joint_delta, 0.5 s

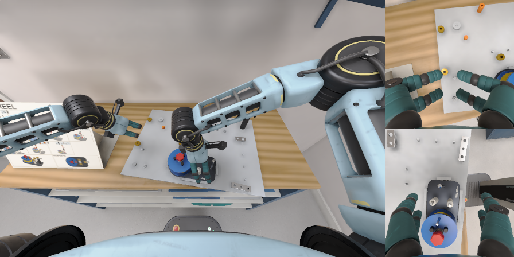R joints 111 11 -113 114 -75 81 100, 327 -39 130, -1 -27 -96, -100 8 -1, 112, tips 19 -66 131, 19 65 132, -19 65 131, -19 -65 132. L joints 99 78 -106 128 -109 63 -51, 464 266 145, 41 -11 -90, -25 -97 0, 21, tips 19 18 109, 19 -18 109, -19 -19 109, -19 19 109. Torso joints 748. Base. Head 0 52. Camera 129 2 582, 62 0 -78, 0 -100 0

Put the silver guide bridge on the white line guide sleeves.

R518532499538507512506475t500517499i500486499m500484499r500514499 L500500500500500500500501i500500499m500500500r500500500 B500500500
